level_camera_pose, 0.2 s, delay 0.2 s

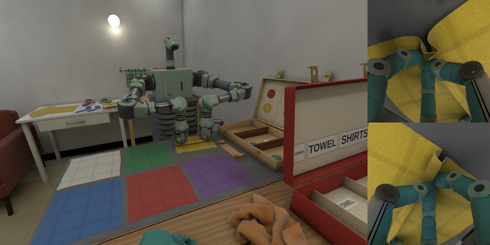R -28 464 917, 0 100 1, -24 -1 97, 6, tips 0 1 141, 14 8 146, -14 8 147. L 128 465 959, 0 100 1, 24 1 -97, 6, tips 0 1 142, 13 -9 147, -14 -9 147. Base. Camera 484, -1 34 94, 100 3 0
R493616479500600501476499597006t500500500i500500500m500500500 L532616490500600501524501403006t500500500i500500500m500500500 B500500500

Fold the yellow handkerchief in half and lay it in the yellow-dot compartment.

R493616479500600501476499597005i499500500m501499500 L532616490500600501524501403020t500525505i500501500m500501500
